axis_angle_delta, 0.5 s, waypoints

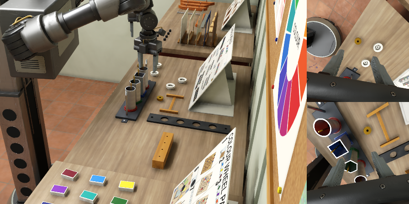R 460 46 170, 0 0 -100, 90 -43 0, 60. L 381 390 182, 0 0 -100, 97 23 0, 60. Base. Camera 600 -1370 860, -7 85 -52, 100 9 2

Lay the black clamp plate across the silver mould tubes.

right position: 9.4 -8.4 -6.1; rotation: 0.00 0.00 -1.00 37.5
left position: 0.0 0.0 0.0
base: 0.0 0.0 0.0
